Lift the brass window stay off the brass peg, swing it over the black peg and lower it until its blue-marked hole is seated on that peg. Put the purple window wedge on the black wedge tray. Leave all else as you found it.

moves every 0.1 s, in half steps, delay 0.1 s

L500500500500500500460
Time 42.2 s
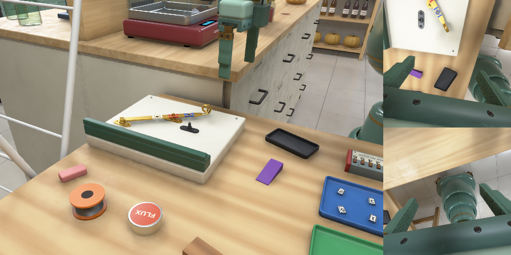C530 R568525497500600500553500585110e616449546 L524550397500600499553500584110e569488341

L497506503501492504460
L487516506502478508462
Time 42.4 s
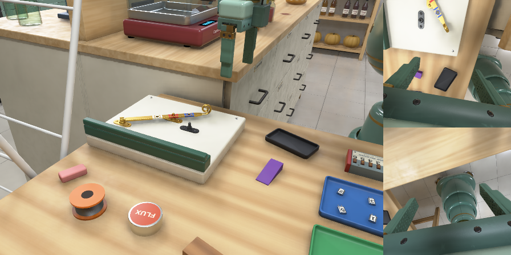C530 R567525497500600500553500585110e616449546 L524550397500600500553501585077e569488341

R502498499 L482524508501470510500
L482526510502468512500
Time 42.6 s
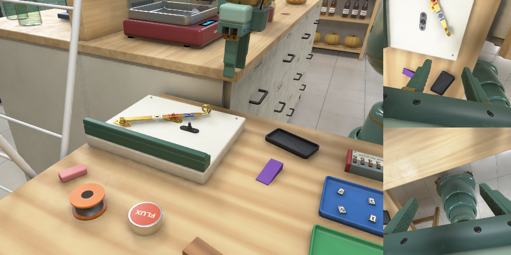C530 R568525497501600500553500585110e616449546 L522553398496600500544502590055e569490341

L480524510504466511500
L482524510504466511500
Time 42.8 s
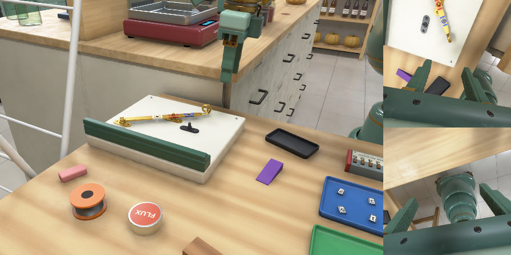C530 R568525497501600500553500585110e616449546 L520556399492600500532503595055e569493342

L480524510502468514500
L482524508502468512500
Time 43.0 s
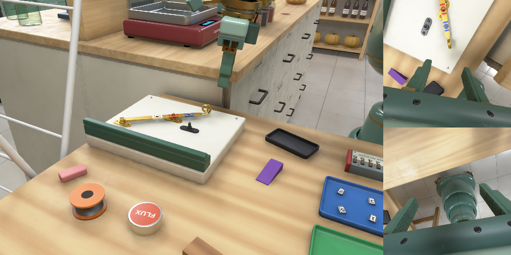C530 R568525497500600500553500585110e616449546 L518558400488599500519503598055e569496343

L482524508504468511500e507538515
L482524510504468511500
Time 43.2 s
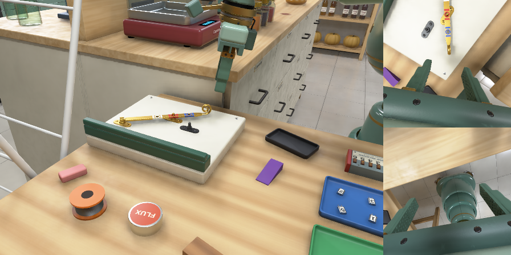C530 R568525497500600500553500585110e616449546 L515561401483599499507502600055e569500345

L482524508502468512500
L482524508502470512500
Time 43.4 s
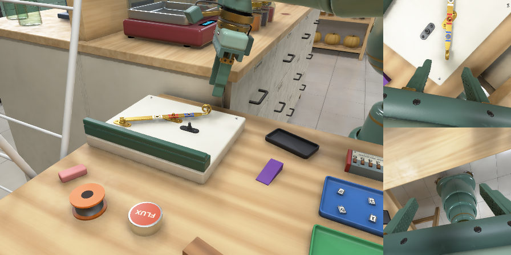C530 R568525497500600500553500585110e616449546 L513564402480598498494501600055e570504347

L487518506501478510500
hold
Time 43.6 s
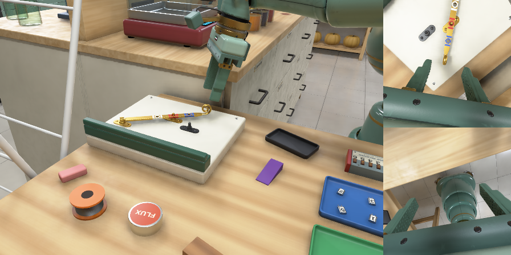C530 R568525497501600500553500585110e616449546 L511567403476597495483500599055e570508349

L500498500501498502500
hold
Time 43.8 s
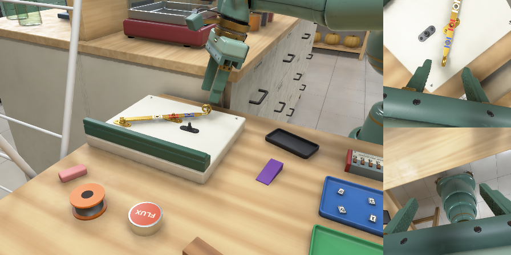C530 R568525497501600500553500585110e616449546 L511567403475597495481500598055e570509350

hold
hold
L496524495500502500482
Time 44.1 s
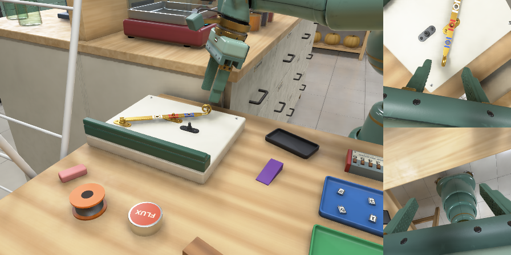C530 R568525497501600500553500585110e616449546 L511567403474597495481500598055e571509350

L491548490
L491550492
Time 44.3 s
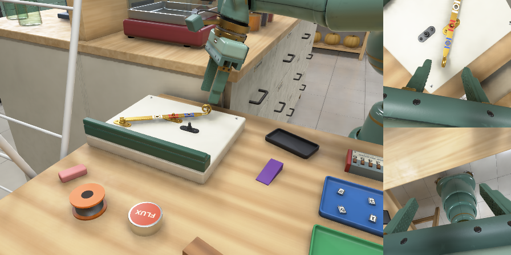C530 R568525497500600500553500585110e616449546 L511569402474597495481500598050e571510350

L494538494
L497522497
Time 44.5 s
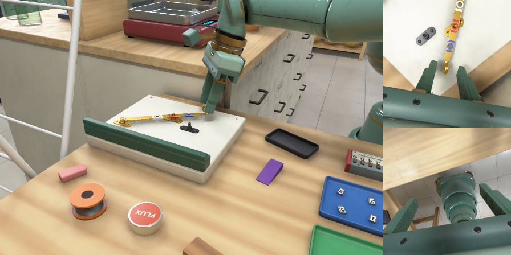C530 R568525497501600500553500585110e616449546 L509575401475597495481500598037e572513351

hold
hold
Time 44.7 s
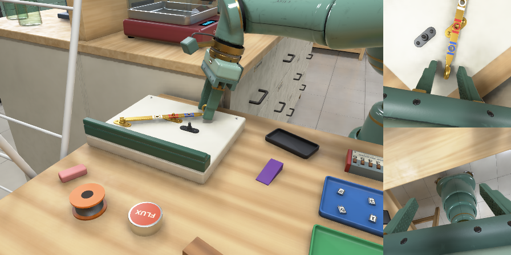C530 R568525497501600500553500585110e616449546 L509578401475597495482500598037e572514352

hold
hold
L502498499500500500463
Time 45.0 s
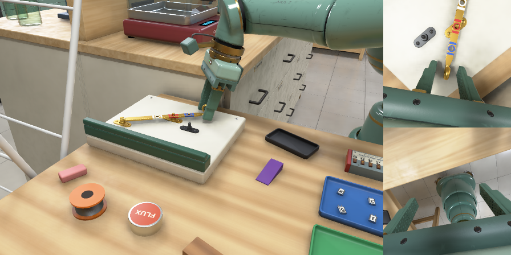C530 R568525497500600500553500585110e616449546 L509578401475597495482500598037e572514352

hold
hold
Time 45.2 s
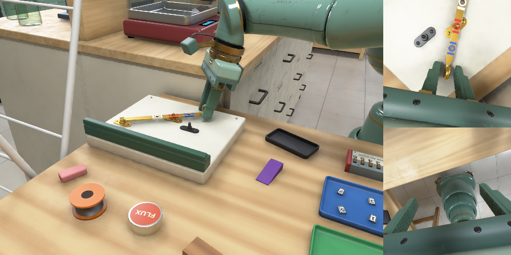C530 R568525497501600500553500585110e616449546 L509578401475597495482500598010e572514352

hold
L500498500499500498500
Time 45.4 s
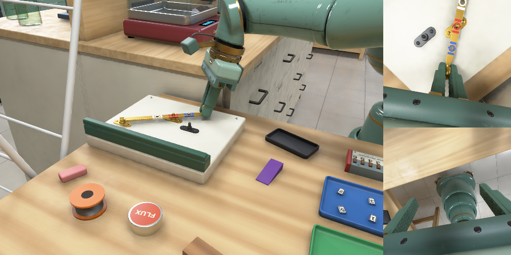C530 R568525497501600500553500585110e616449546 L509578401475597495482500598008e572514352

L500484500501500489500
L498468501505500482500
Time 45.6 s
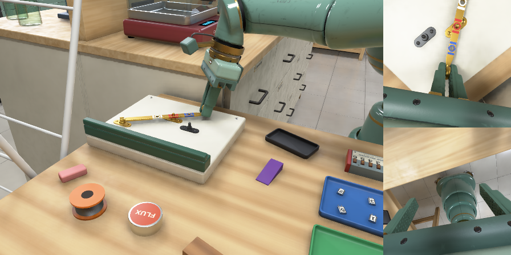C530 R568525497501600500553500585110e616449546 L509578401476597495482500598008e572514352

L497462499504502480500
L496468493503504482500
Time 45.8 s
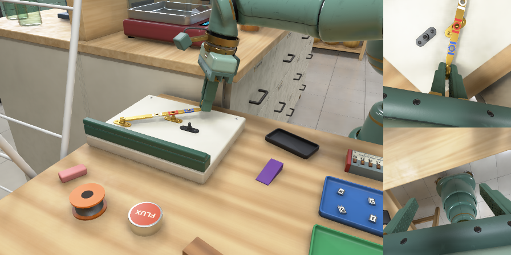C530 R567525497501600500553500585110e616449546 L509574401485599497482500598008e570512353

L499480475501514491500
L501492458499526498500
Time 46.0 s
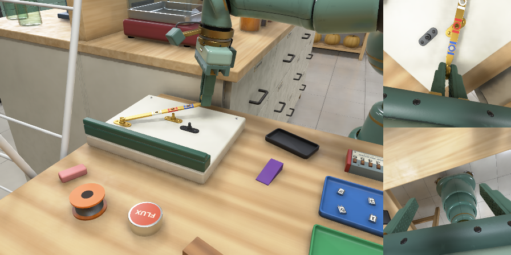C530 R568525497501600500553500585110e616449546 L509571400492600499484500599008e568510353

L501500449499532503500
L498504448500532506500e523480468
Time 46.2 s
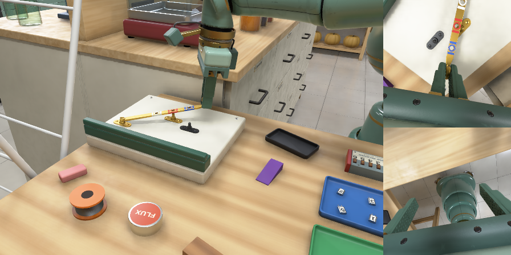C530 R568525497500600500553500585110e616449546 L509570394492600500496500600008e569507350

L497510457501528510500
L497514470500520513500
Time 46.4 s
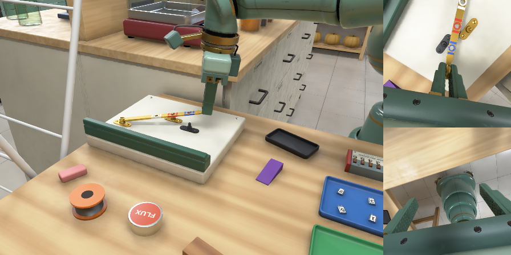C530 R568525497500600500553500585110e616449546 L509571389489599502508499600008e571505346

L497508484
hold
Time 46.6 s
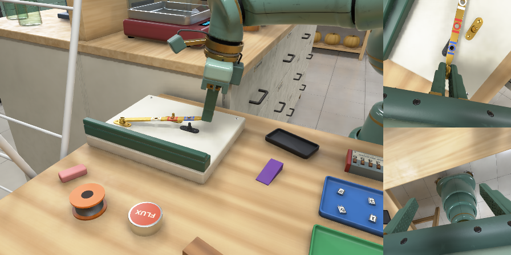C530 R568524497500600500553500585110e616449546 L509573386485599502514500599008e574504344

L498498501500502500500
hold
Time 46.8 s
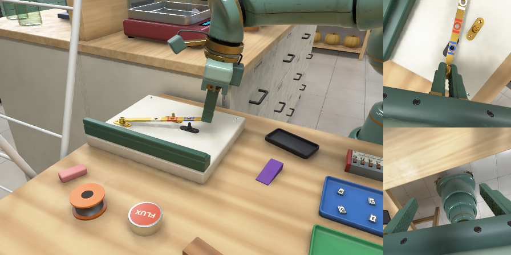C530 R568525497500600500553500585110e616449546 L509573386485599502514500599007e574504343

hold
L499506503502500506500
L499514503503500510500
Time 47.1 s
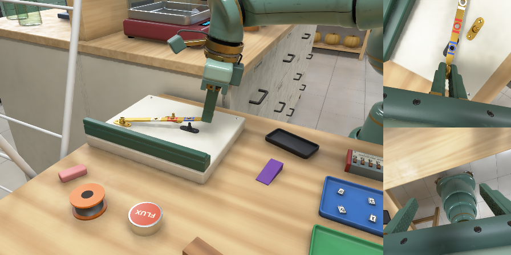C530 R568524497500600500553500585110e616449546 L509573386485599502515500599007e574504343

L499514503503500510500
L498514501503500510500
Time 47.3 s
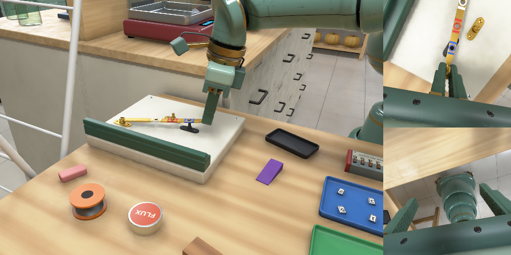C530 R568524497500600500553500585110e616449546 L509575386482598502514500599007e576505343

L499514503503500510500
L499514503503500510500
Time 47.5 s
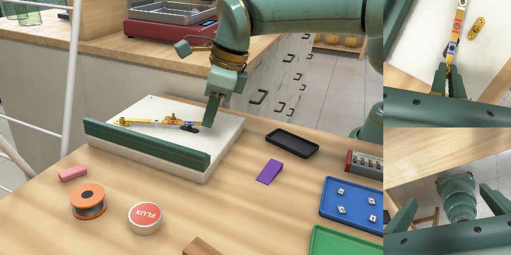C530 R568524497500600500553500585110e616449546 L510576386478597503514500599007e578506342

hold
hold
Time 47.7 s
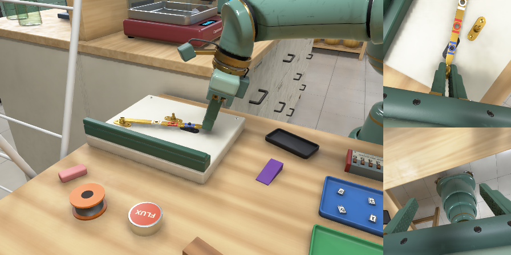C530 R568524497500600500553500585110e616449546 L510578386474597503514501599007e579507342

hold
L498504501502500499540
R500500500 L498504501502500499540
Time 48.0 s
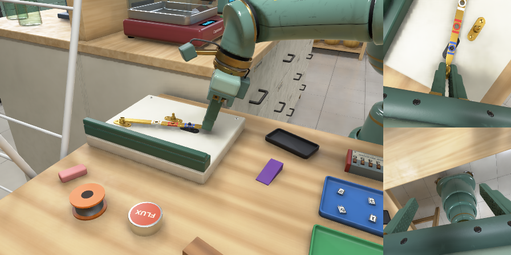C530 R568525497500600500553500585110e616449546 L509578386474596503514501599007e579507342

L498504501502500499540
L501500502502500499518
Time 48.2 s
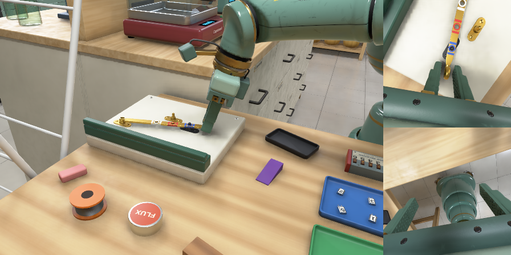C530 R568525497500600500553500585110e616449546 L509578386474596503514500599037e579507342

L503498501
hold
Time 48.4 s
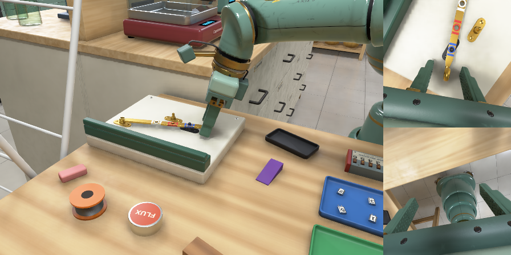C530 R567525497501600500553500585110e616449546 L509578386474596504514500599047e579507342

hold
hold
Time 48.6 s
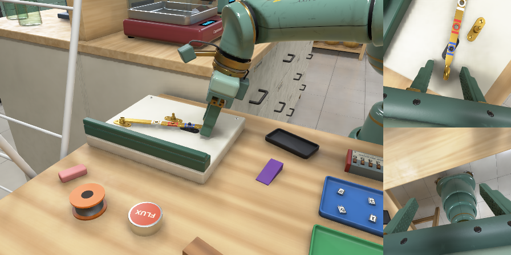C530 R568525497500600500553500585110e616449546 L509578386474596504514500599047e579507342

hold
hold
L502488499
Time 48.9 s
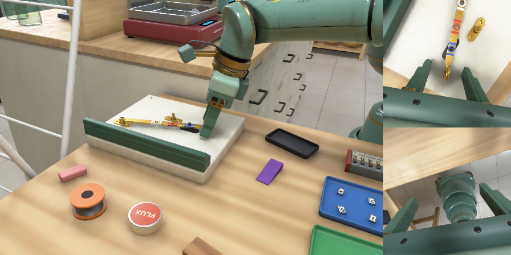C530 R568525497501600500553500585110e616449546 L509578386474596504514499599055e579507342

L502464499500498500500
L507452496499488498500
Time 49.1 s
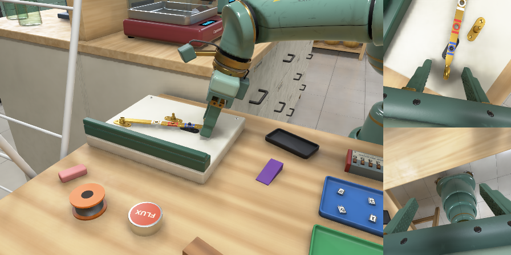C530 R568525497501600500553500585110e616449546 L509577386474596504514499599055e579506342

L515458489502476493500e498470486
L524470482503470491500e508476485
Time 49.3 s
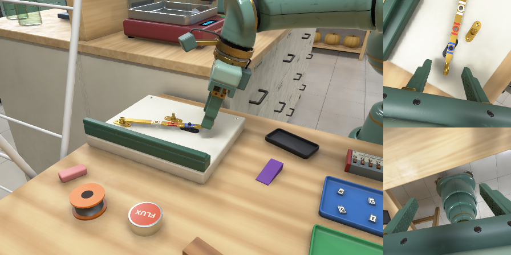C530 R568525497501600500553500585110e616449546 L510572386474597503510500599055e579502340

L532484475503466491500e515480483
L537496472503466491500e521490485
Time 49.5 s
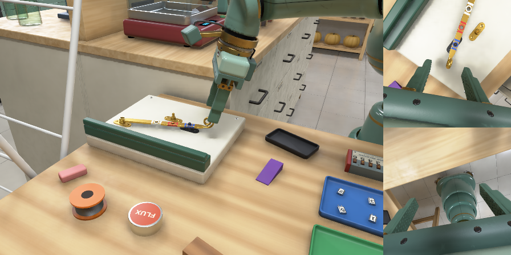C530 R568525497501600500553500585110e616449546 L512568384477597502499498600055e579499338

L541502470503466491500
L540504473503466491500
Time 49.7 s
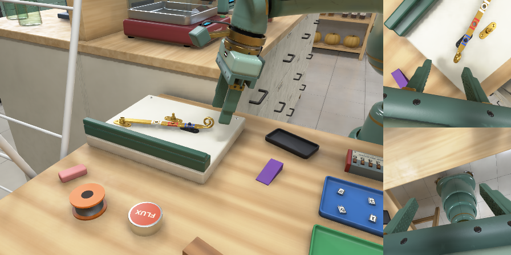C530 R568525497501600500553500585110e616449546 L516568380480598500485497599055e582498336

L539504471503466491500
L540504473503468491500
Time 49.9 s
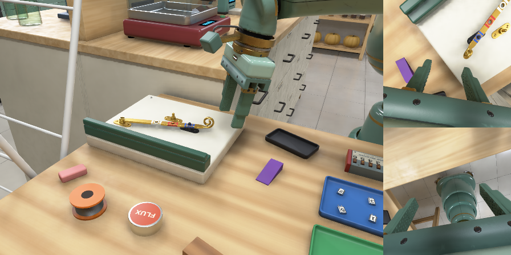C530 R568525497501600500553500585110e616449546 L521568377483599499472496596055e586498335

L540506473503468491500
L539508471503466491500
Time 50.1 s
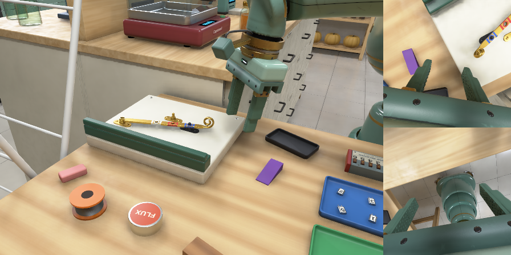C530 R568525497501600500553500585110e616449546 L525568374487599499460496592055e589499333

L540512473503466491500
L538516473501468491500
